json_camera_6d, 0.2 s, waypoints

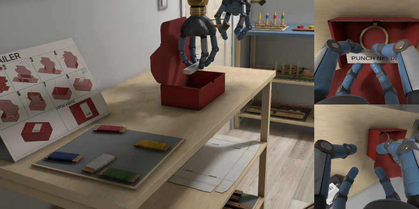R 311 -302 1634, -22 95 -21, -91 -28 -32, 66, tips 0 -43 179, 43 -1 179, 0 43 179, -43 0 179. L 157 -158 1474, 4 94 34, 24 32 -92, 39, tips 0 30 178, 29 2 177, -2 -29 177, -30 -2 177. Base. Camera 485, -5 -94 -33
{"right": {"position": [0.311, -0.302, 1.634], "rotation": [0.359, -0.120, -0.925, -0.908, -0.275, -0.317], "gripper": 0.066, "thumb": [0.000, -0.043, 0.179], "index": [0.043, -0.001, 0.179], "middle": [0.000, 0.043, 0.179], "ring": [-0.043, 0.000, 0.179]}, "left": {"position": [0.157, -0.158, 1.474], "rotation": [0.969, -0.122, 0.217, 0.245, 0.316, -0.917], "gripper": 0.039, "thumb": [0.000, 0.030, 0.178], "index": [0.029, 0.002, 0.177], "middle": [-0.002, -0.029, 0.177], "ring": [-0.030, -0.002, 0.177]}, "base": [0.000, 0.000, 0.000]}

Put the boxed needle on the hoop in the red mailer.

{"right": {"position": [0.311, -0.302, 1.634], "rotation": [0.360, -0.116, -0.926, -0.907, -0.275, -0.318], "gripper": 0.065, "thumb": [0.000, -0.042, 0.179], "index": [0.043, -0.001, 0.179], "middle": [0.000, 0.043, 0.179], "ring": [-0.043, 0.000, 0.179]}, "left": {"position": [0.154, -0.129, 1.487], "rotation": [0.967, -0.124, 0.223, 0.252, 0.309, -0.917], "gripper": 0.024, "thumb": [-0.001, 0.022, 0.174], "index": [0.021, -0.007, 0.173], "middle": [0.006, -0.021, 0.173], "ring": [-0.021, 0.006, 0.172]}, "base": [0.000, 0.000, 0.000]}
